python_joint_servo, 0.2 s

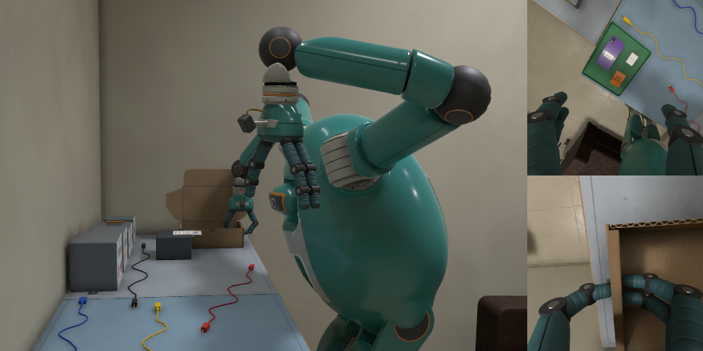R joints 79 128 -115 101 118 -40 -27, 181 -652 792, 0 0 -100, 100 -2 0, 11, tips 0 -11 130, 12 18 131, -12 16 131. L joints 97 136 -59 120 -59 100 -46, 265 471 1092, 0 0 -100, 50 -87 0, 126, tips 0 75 145, 12 -74 147, -12 -74 147. Torso joints 426. Base. Camera 450 1436 1224, -16 -98 -10, -99 16 1
right.servo_j([1.370, 2.228, -2.014, 1.760, 2.061, -0.692, -0.468])
right.gripper.move(0.011)
right.move_thumb(0.000, -0.011, 0.130)
right.move_index(0.012, 0.018, 0.131)
right.move_middle(-0.012, 0.016, 0.131)
left.servo_j([1.698, 2.367, -1.035, 2.092, -1.021, 1.746, -0.798])
left.gripper.move(0.126)
left.move_thumb(0.000, 0.075, 0.145)
left.move_index(0.012, -0.074, 0.147)
left.move_middle(-0.012, -0.074, 0.147)
torso.move(0.426)
base.move(0.000, 0.000, 0.000)

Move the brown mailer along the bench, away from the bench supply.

right.servo_j([1.374, 2.251, -1.993, 1.754, 2.068, -0.728, -0.485])
right.gripper.move(0.009)
right.move_thumb(0.000, -0.008, 0.130)
right.move_middle(-0.012, 0.017, 0.131)
